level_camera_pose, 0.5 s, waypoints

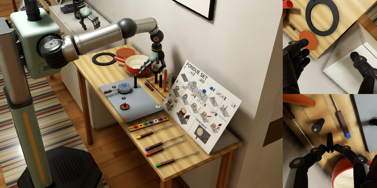R 83 1038 1664, 1 100 1, -99 1 -11, 14, tips 0 -16 145, 23 102 129, 0 15 146, -23 100 131. L -353 932 2076, 32 94 -9, -85 33 41, 88, tips 0 54 145, 23 -52 147, 0 -52 147, -23 -52 147. Base. Camera 1135, 0 59 81, 100 1 0
R521760666501600501401501489014t500500500i500500500m500500500r500500500 L412733769532594491415533541088t500500500i500500500m500500500r500500500 B500500500

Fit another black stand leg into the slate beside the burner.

R521759666501600501401501489000t500511495i500494505m500483493r500495504 L412733769532594491415532542089 B499500500
